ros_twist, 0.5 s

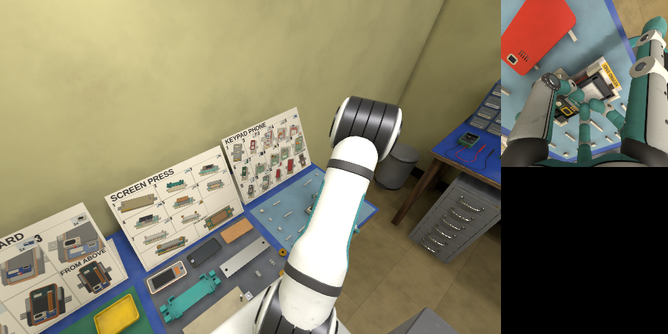R 284 -455 25, 0 0 -100, -3 100 0, 12, tips 0 -14 130, 109 -35 133, 8 12 131, -8 11 131, -108 -35 134. Base. Camera 7 135 850, 58 -43 -69, -60 -80 0

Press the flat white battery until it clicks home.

twist: {linear: {x: 0.001, y: 0.002, z: -0.011}, angular: {x: 0.00, y: 0.00, z: 0.00}}
gripper: {position: 0.010}
thumb: {thumb_x: 0.000, thumb_y: 0.003, thumb_z: -0.002}
index: {index_x: -0.015, index_y: 0.004, index_z: 0.013}
middle: {middle_x: -0.002, middle_y: -0.001, middle_z: -0.001}
ring: {ring_x: 0.002, ring_y: -0.001, ring_z: -0.001}
little: {little_x: 0.013, little_y: 0.005, little_z: 0.013}
cmd_vel: {linear: {x: 0.000, y: 0.000}, angular: {z: 0.000}}
